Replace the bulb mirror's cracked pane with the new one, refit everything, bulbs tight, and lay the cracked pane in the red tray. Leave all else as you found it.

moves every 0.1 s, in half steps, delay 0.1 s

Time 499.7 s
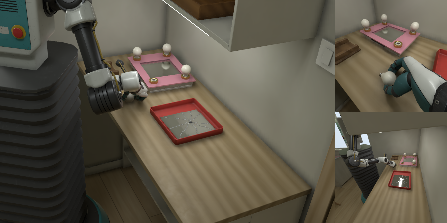C533 R472748659457584535572508569039t515519625i524573626m506573625r490541566l479539560e459683550

Rt500503499i500498499m500499499r500500499
Rt501513497i499495499m500494498r500500497l500500498
Rt502522494i498489497m500489496l500500497
R498494502t502524493i498488497m500488496r500500497l501500497
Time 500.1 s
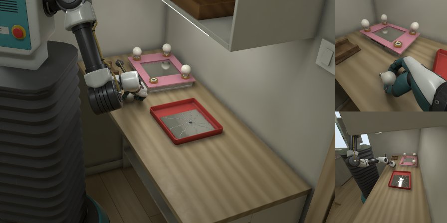C533 R472748659457584535572508569037t516520624i524572625m506573625r490541564l479539558e459683550

R498468502t502525494i498486497m500486496r500500497l501501497
R498446502
R498452502r500500497l500500498
R498478502t502526493m499488496r499500497l500500498
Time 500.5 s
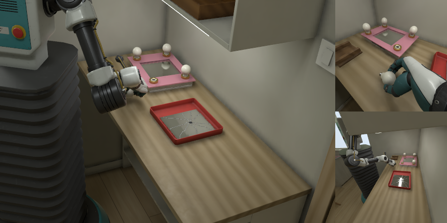C533 R472741659458584535572508569036t516520624i524571625m506571625r491541561l479540555e464679548

hold
Rr500501497l500501498
hold
hold
